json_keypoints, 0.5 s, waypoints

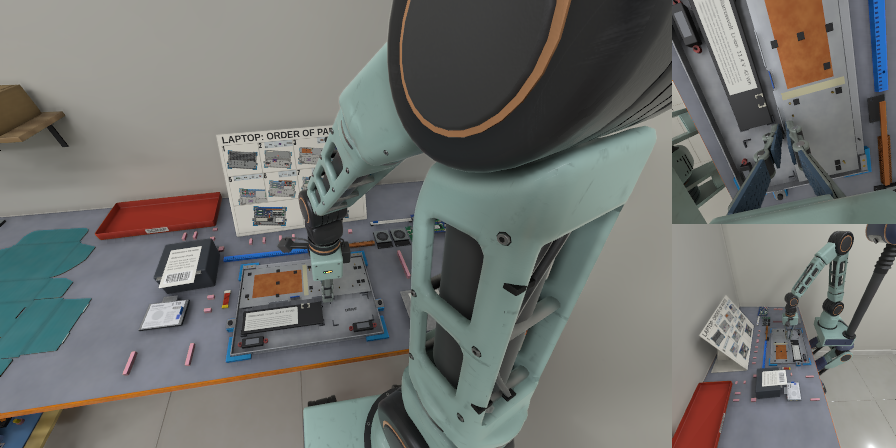R 334 98 829, 0 0 -100, 100 0 0, 10. Base. Camera 1 123 1384, 71 -10 -69, -14 -99 0
{"arm": {"points": [334.2, 98.4, 948.5, 319.1, 98.0, 828.5, 349.0, 98.0, 828.5]}, "base": [0.0, 0.0, 0.000]}

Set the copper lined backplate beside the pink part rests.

{"arm": {"points": [334.2, 98.5, 947.8, 323.6, 98.0, 827.8, 344.5, 98.0, 827.8]}, "base": [-0.2, 0.0, 0.000]}
